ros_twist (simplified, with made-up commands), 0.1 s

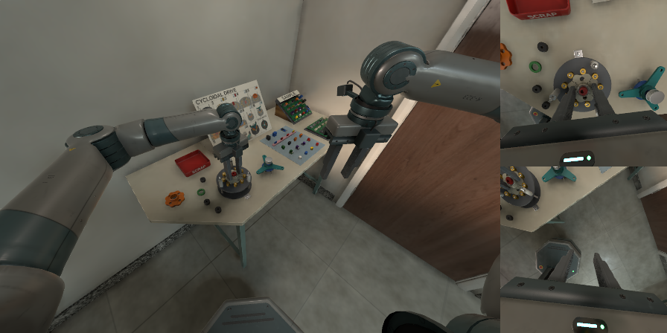R 439 -264 1008, 0 0 -100, 0 -100 0, 50. L 619 29 833, 0 0 -100, 64 -77 0, 41. Base. Camera 137 -7 1347, 71 -5 -70, -7 -100 0

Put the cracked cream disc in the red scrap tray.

right_twist: {linear: {x: 0.000, y: 0.000, z: 0.000}, angular: {x: 0.00, y: 0.00, z: 0.00}}
right_gripper: {position: 0.050}
left_twist: {linear: {x: 0.000, y: 0.000, z: 0.000}, angular: {x: 0.00, y: 0.00, z: 0.00}}
left_gripper: {position: 0.001}
cmd_vel: {linear: {x: 0.000, y: 0.000}, angular: {z: 0.00}}
